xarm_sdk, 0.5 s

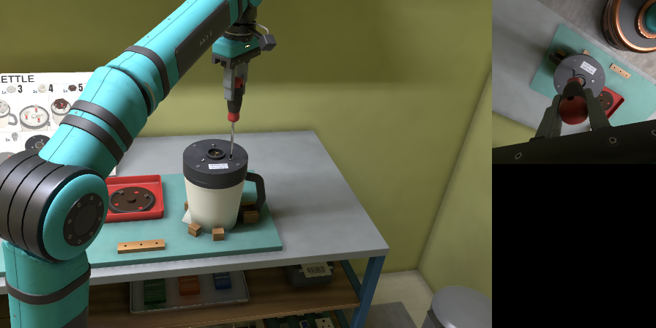R 353 -533 388, 0 0 -100, -35 94 0, 31. Base. Camera -412 10 811, 67 -51 -54, -57 -82 7
arm.set_servo_cartesian([353.1, -533.2, 388.3, 180.0, 0.0, -159.7])
arm.set_gripper_position(239)
base.move(0.0, 0.0, 0.0)

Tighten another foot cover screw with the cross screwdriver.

arm.set_servo_cartesian([352.4, -532.6, 386.9, 180.0, 0.0, -229.0])
arm.set_gripper_position(167)
base.move(0.0, -0.1, 0.0)
